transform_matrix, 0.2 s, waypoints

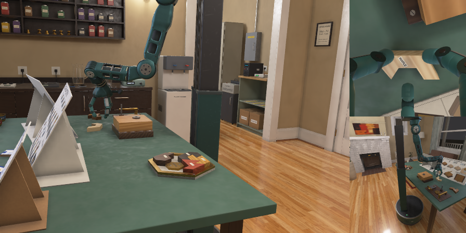R 387 -109 78, 0 0 -100, 51 86 0, 50, tips 0 -29 153, 26 15 152, -35 20 153. Base. Camera 145 1429 386, -8 -98 -20, -100 8 3
matrix: -0.857 0.514 -0.003 0.387 0.514 0.857 0.001 -0.109 0.003 -0.001 -1.000 0.078; gripper: 0.050; thumb: 0.000 -0.029 0.153; index: 0.026 0.015 0.152; middle: -0.035 0.020 0.153
base: 0.000 0.000 0.000

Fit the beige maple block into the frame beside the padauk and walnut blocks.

matrix: -0.858 0.514 0.002 0.397 0.514 0.858 0.002 -0.109 -0.001 0.003 -1.000 0.059; gripper: 0.049; thumb: 0.000 -0.030 0.153; middle: -0.036 0.021 0.153
